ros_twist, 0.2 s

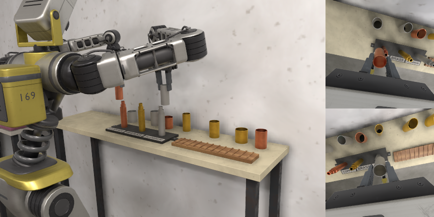R 456 -163 209, 11 -1 -99, -2 -100 0, 34. L 458 101 206, 10 0 -99, -2 -100 -1, 34. Base. Camera -481 -879 393, 77 60 -22, 61 -79 -4

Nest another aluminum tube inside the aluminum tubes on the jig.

right_twist: {linear: {x: -0.034, y: 0.054, z: -0.016}, angular: {x: 0.00, y: 0.00, z: 0.00}}
right_gripper: {position: 0.024}
left_twist: {linear: {x: -0.024, y: -0.094, z: -0.008}, angular: {x: -0.02, y: 0.01, z: 0.00}}
left_gripper: {position: 0.024}
cmd_vel: {linear: {x: 0.000, y: 0.000}, angular: {z: 0.00}}
